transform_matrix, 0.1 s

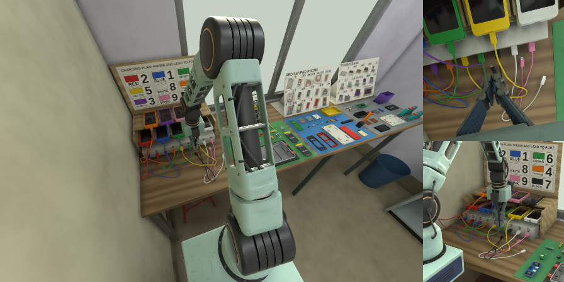R 532 21 87, 8 0 -100, 6 -100 1, 2. Base. Camera -5 109 707, 64 -22 -74, -32 -95 0
matrix: 0.995 0.060 0.076 0.532 0.060 -0.998 -0.001 0.021 0.076 0.006 -0.997 0.087; gripper: 0.002
base: 0.000 0.000 0.000

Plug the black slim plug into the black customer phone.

matrix: 0.995 0.061 0.076 0.532 0.062 -0.998 -0.001 0.021 0.076 0.006 -0.997 0.058; gripper: 0.006
